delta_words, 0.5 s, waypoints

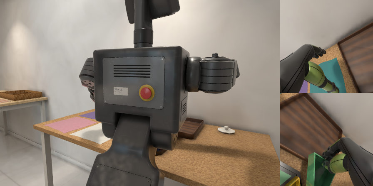R 191 283 925, 9 99 -11, 57 4 82, 0, tips 12 40 124, 25 52 126, 5 53 125, -10 43 56, -22 42 51. L 42 176 1124, 0 100 0, -40 0 -91, 96, tips 15 12 123, 21 -106 124, 4 -106 125, -13 -107 122, -28 -104 102. Base. Camera 386, 0 14 99, 100 -1 0

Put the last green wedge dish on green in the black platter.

R left 97 down 8 near 2 cw 1 tipleft 1t505527487i496488495m500485492r500500500l501499501 L right 0 B500500500
